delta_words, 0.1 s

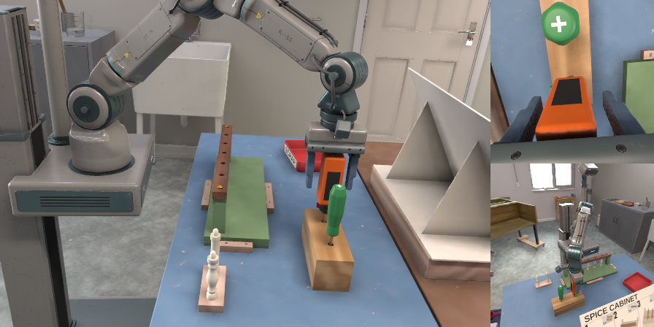R 192 399 825, 0 100 0, -100 0 1, 70. Base. Camera 563, 2 41 91, 100 -5 0

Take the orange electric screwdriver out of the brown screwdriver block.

R right 0 tipaway 0 B500500500
